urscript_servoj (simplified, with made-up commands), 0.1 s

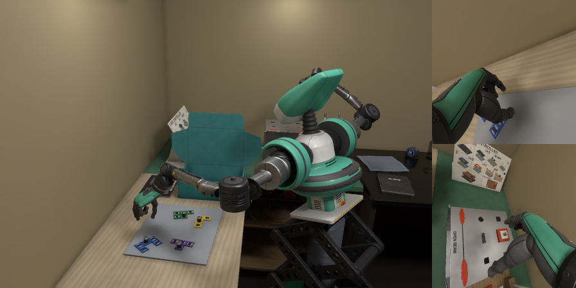R joints 60 100 0 120 102 -92 30, 401 -356 357, 0 0 -100, 100 0 0, 96, tips 15 -12 123, 21 106 124, 4 106 125, -13 107 122, -28 104 102. L joints 101 101 -92 108 54 -69 74, 459 579 75, 4 -2 -100, -53 -85 0, 26, tips 15 -18 124, 15 -75 126, 6 -43 74, -10 -40 66, -21 -39 59. Torso joints 147. Base. Camera -586 1263 828, 65 -68 -34, -72 -70 1
right: servoj([1.0501, 1.7384, -0.0064, 2.1030, 1.7832, -1.6087, 0.5231])
right: rq_move(0)
right: set_thumb([0.015, -0.012, 0.123])
right: set_index([0.021, 0.106, 0.124])
right: set_middle([0.004, 0.106, 0.125])
right: set_ring([-0.013, 0.107, 0.122])
right: set_little([-0.028, 0.104, 0.102])
left: servoj([1.7556, 1.7624, -1.6023, 1.8867, 0.9430, -1.1982, 1.2997])
left: rq_move(186)
left: set_thumb([0.015, -0.018, 0.124])
left: set_index([0.015, -0.075, 0.126])
left: set_middle([0.006, -0.043, 0.074])
left: set_ring([-0.010, -0.040, 0.066])
left: set_little([-0.021, -0.039, 0.059])
set_torso([0.147])
set_base([0.000, 0.000, 0.0000])

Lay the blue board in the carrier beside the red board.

right: servoj([1.0502, 1.7363, -0.0076, 2.1036, 1.7808, -1.6090, 0.5235])
left: servoj([1.7976, 1.8593, -1.6565, 1.8989, 0.9217, -1.2475, 1.3241])
left: set_little([-0.021, -0.040, 0.059])
set_base([0.000, 0.000, -0.0005])
